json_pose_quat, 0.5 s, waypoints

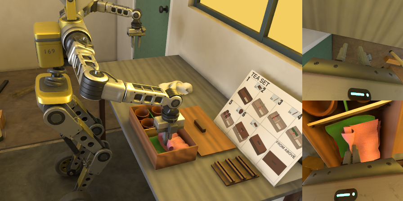R 335 -543 53, 0 1 -100, 100 4 0, 3. L 470 371 97, 0 0 -100, -100 -3 0, 32. Base. Camera -58 -1337 803, 31 79 -53, 94 -32 7
{"right": {"position": [0.335, -0.543, 0.053], "rotation": [0.002, -0.693, -0.721, -0.002], "gripper": 0.003}, "left": {"position": [0.470, 0.371, 0.097], "rotation": [0.002, 0.717, -0.697, 0.001], "gripper": 0.032}, "base": [0.000, 0.000, 0.000]}

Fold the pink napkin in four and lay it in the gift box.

{"right": {"position": [0.327, -0.542, 0.049], "gripper": 0.000}}
